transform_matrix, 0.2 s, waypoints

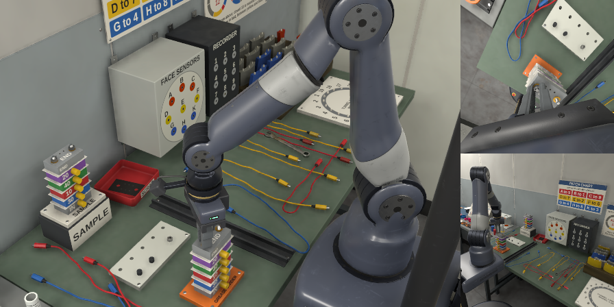R 347 192 168, 1 0 -100, 79 -61 1, 12. Base. Camera -93 826 943, 42 -69 -59, -85 -52 1
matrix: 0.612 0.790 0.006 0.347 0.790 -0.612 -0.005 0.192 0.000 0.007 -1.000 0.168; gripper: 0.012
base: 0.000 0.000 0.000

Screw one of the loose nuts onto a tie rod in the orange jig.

matrix: 0.612 0.791 0.005 0.347 0.791 -0.612 -0.005 0.192 0.000 0.007 -1.000 0.167; gripper: 0.027
